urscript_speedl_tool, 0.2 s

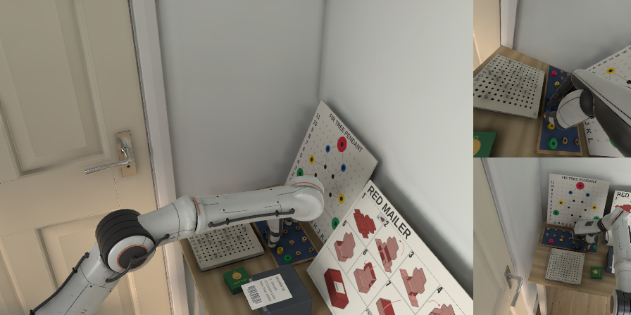R 71 1139 1120, -13 99 -1, -8 0 100, 1, tips 21 49 177, 23 81 178, 9 62 102, -14 57 90, -31 57 81. Base. Camera 1169, -1 61 79, 100 2 0

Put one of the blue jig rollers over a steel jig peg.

speedl(in_tool([0.000, 0.000, 0.000, 0.00, 0.00, 0.00]), a=5)
rq_move(247)
set_thumb([-0.001, -0.010, 0.001])
set_index([-0.005, 0.011, -0.002])
set_middle([0.000, 0.000, 0.000])
set_ring([0.000, 0.000, 0.000])
set_little([0.000, 0.000, 0.000])
set_base([0.000, 0.000, 0.00])
